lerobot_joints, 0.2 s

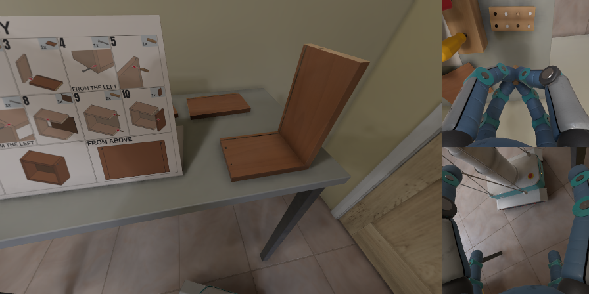R joints 21 68 -26 81 113 -97 67, 351 -417 94, -29 63 -72, 37 -62 -69, 126, tips 0 -72 123, 72 0 123, 0 72 123, -72 0 123. L joints 36 132 -77 84 133 -68 -70, 165 743 275, 0 1 -100, -89 45 0, 1, tips 0 7 121, 6 0 121, 0 -7 122, -8 0 122. Torso joints 502. Base. Head 13 42. Camera 157 19 282, 72 16 -68, 22 -98 0
{"right_j1.pos": 21.2, "right_j2.pos": 68.0, "right_j3.pos": -25.6, "right_j4.pos": 81.3, "right_j5.pos": 113.0, "right_j6.pos": -96.8, "right_j7.pos": 67.5, "right_grip.pos": 100, "right_thumb_x.pos": 0.0, "right_thumb_y.pos": -71.8, "right_thumb_z.pos": 122.7, "right_index_x.pos": 72.0, "right_index_y.pos": 0.0, "right_index_z.pos": 123.1, "right_middle_x.pos": 0.0, "right_middle_y.pos": 72.0, "right_middle_z.pos": 123.0, "right_ring_x.pos": -71.7, "right_ring_y.pos": 0.0, "right_ring_z.pos": 123.1, "left_j1.pos": 36.5, "left_j2.pos": 132.3, "left_j3.pos": -76.7, "left_j4.pos": 84.2, "left_j5.pos": 132.8, "left_j6.pos": -67.7, "left_j7.pos": -69.6, "left_grip.pos": 1, "left_thumb_x.pos": 0.0, "left_thumb_y.pos": 7.1, "left_thumb_z.pos": 121.5, "left_index_x.pos": 6.4, "left_index_y.pos": 0.0, "left_index_z.pos": 121.2, "left_middle_x.pos": 0.0, "left_middle_y.pos": -7.3, "left_middle_z.pos": 121.9, "left_ring_x.pos": -8.0, "left_ring_y.pos": 0.0, "left_ring_z.pos": 121.8, "t1.pos": 501.9, "forward.pos": 0.0, "left.pos": 0.0, "turn_left.pos": 0.0, "pan.pos": 12.8, "tilt.pos": 42.5}

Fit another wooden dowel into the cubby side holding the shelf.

{"right_j1.pos": 21.2, "right_j2.pos": 68.0, "right_j3.pos": -25.6, "right_j4.pos": 81.3, "right_j5.pos": 113.0, "right_j6.pos": -96.8, "right_j7.pos": 67.5, "right_grip.pos": 100, "right_thumb_x.pos": 0.0, "right_thumb_y.pos": -72.8, "right_thumb_z.pos": 122.7, "right_index_x.pos": 72.1, "right_index_y.pos": 0.0, "right_index_z.pos": 123.1, "right_middle_x.pos": 0.0, "right_middle_y.pos": 71.2, "right_middle_z.pos": 122.7, "right_ring_x.pos": -72.0, "right_ring_y.pos": 0.0, "right_ring_z.pos": 123.0, "left_j1.pos": 37.7, "left_j2.pos": 136.2, "left_j3.pos": -71.5, "left_j4.pos": 90.6, "left_j5.pos": 130.8, "left_j6.pos": -70.6, "left_j7.pos": -70.3, "left_grip.pos": 0, "left_thumb_x.pos": 0.0, "left_thumb_y.pos": -17.1, "left_thumb_z.pos": 103.0, "left_index_x.pos": -24.4, "left_index_y.pos": 0.0, "left_index_z.pos": 92.6, "left_middle_x.pos": 0.0, "left_middle_y.pos": 26.6, "left_middle_z.pos": 90.0, "left_ring_x.pos": 26.0, "left_ring_y.pos": 0.0, "left_ring_z.pos": 91.7, "t1.pos": 501.8, "forward.pos": -0.1, "left.pos": 0.0, "turn_left.pos": 0.0, "pan.pos": 12.8, "tilt.pos": 42.5}
